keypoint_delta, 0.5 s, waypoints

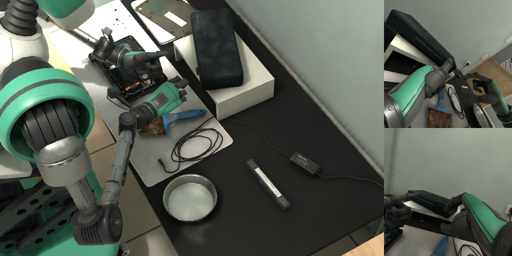R -126 1266 1110, 27 67 69, 73 -61 30, 32, tips 15 23 125, 24 70 125, 6 70 125, -10 40 66, -21 39 59. L -183 1291 1181, 44 10 -90, -90 -2 -44, 0, tips 64 -95 79, 22 -43 60, 5 -43 62, -12 -38 59, -29 -46 63. Camera 1412, -5 79 61, 100 6 0

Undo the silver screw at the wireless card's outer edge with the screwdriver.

R500501501504496500498502498t500500499i500500500l500500500 L483511489577494548568494560t500500500i500498497m500498496r499498496l500500499
